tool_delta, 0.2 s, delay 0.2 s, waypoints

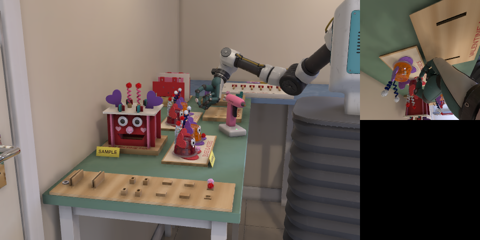R 69 357 1600, -88 23 -43, 30 95 -11, 5, tips 17 32 107, 18 60 108, 6 45 63, -11 43 56, -22 41 51. Base. Camera 434, 0 27 96, 100 0 0

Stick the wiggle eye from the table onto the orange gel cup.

R530507517512528544495t501506497i501494497m500500500r500500500l500500501 B500500500
